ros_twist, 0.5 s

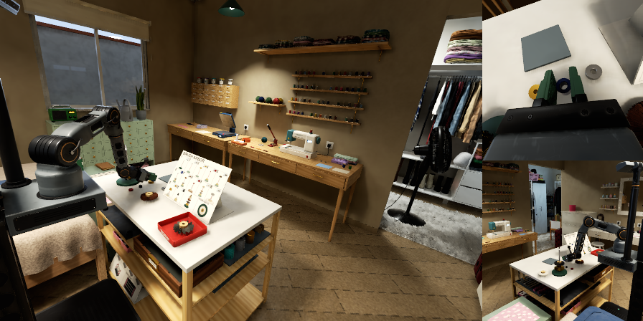R 545 221 854, 91 -10 -41, -11 -99 0, 24. Base. Camera -70 -1037 1428, 72 62 -31, 67 -74 8

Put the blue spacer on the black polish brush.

twist: {linear: {x: -0.078, y: 0.084, z: 0.192}, angular: {x: 0.00, y: 0.00, z: 0.02}}
gripper: {position: 0.001}
cmd_vel: {linear: {x: 0.000, y: 0.000}, angular: {z: 0.000}}
